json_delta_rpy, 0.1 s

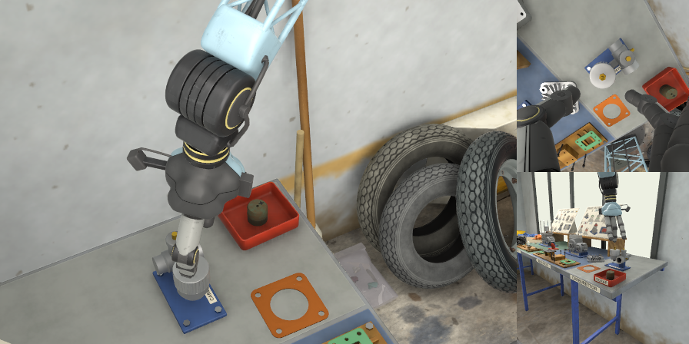R 756 -149 170, 11 -3 -99, -42 -91 -2, 69, tips 0 -47 176, 30 125 157, 0 45 178, -30 124 157. Camera 803 567 1045, -13 -68 -72, -98 19 -1

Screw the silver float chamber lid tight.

{"arm": {"position": {"x": -7.8, "y": 2.0, "z": 12.7}, "rotation": {"roll": -0.4, "pitch": -2.9, "yaw": 0.0}}}
